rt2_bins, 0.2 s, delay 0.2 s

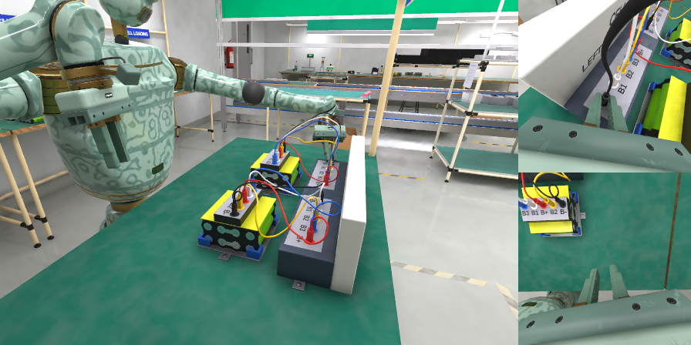R 370 -348 252, 15 2 -99, 19 -98 1, 20. L 706 230 90, 23 -67 -71, -94 -34 1, 13. Base. Camera 752 -695 431, -29 86 -41, 95 32 1

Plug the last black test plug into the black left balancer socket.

0 128 128 128 128 128 128 208 128 128 128 128 128 128 191 128 128 128
